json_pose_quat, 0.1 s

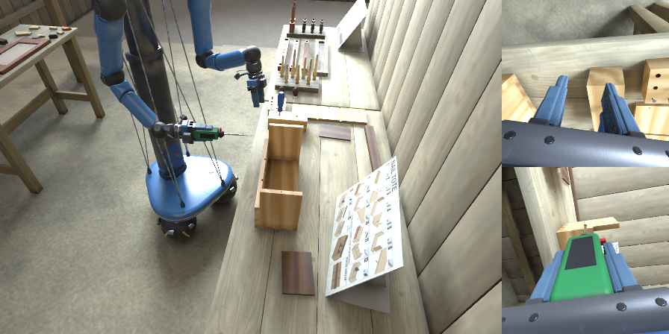R 374 -82 112, 79 61 -5, 2 5 100, 46. L 420 205 144, 23 -7 -97, -20 97 -12, 45. Base. Camera 1227 -840 993, -46 56 -69, 78 63 -1
{"right": {"position": [0.374, -0.082, 0.112], "rotation": [0.316, 0.311, 0.654, 0.613], "gripper": 0.046}, "left": {"position": [0.420, 0.205, 0.144], "rotation": [0.112, -0.109, 0.987, -0.047], "gripper": 0.045}, "base": [0.000, 0.000, 0.000]}

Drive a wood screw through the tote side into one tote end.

{"right": {"position": [0.376, -0.087, 0.108], "rotation": [0.319, 0.319, 0.645, 0.617], "gripper": 0.036}, "left": {"position": [0.478, 0.184, 0.168], "rotation": [0.134, -0.154, 0.976, -0.077]}}
